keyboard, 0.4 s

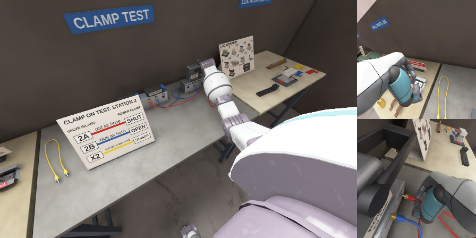R 204 641 890, -34 93 13, 86 25 44, 0, tips 24 44 134, 28 69 136, 9 54 93. L -658 340 224, 1 99 14, 98 2 -18, 11, tips 24 -36 133, 26 -81 135, 8 -55 93. Base. Head -32 49. Camera 678, 0 76 65, 100 0 0

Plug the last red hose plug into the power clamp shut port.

R> thumb 1 9 -6 index 2 -8 -6 middle 0 -1 -3
